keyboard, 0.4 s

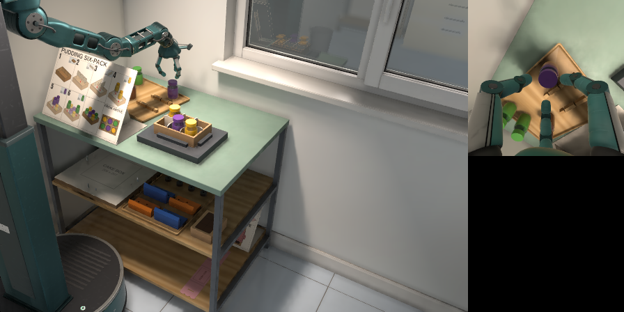R -227 860 1922, 8 99 12, -34 14 -93, 55, tips 0 -36 152, 31 18 153, -31 18 152. Base. Camera 1795, 4 56 83, 100 -6 0

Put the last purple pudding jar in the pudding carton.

> d1 f22 s1 x1
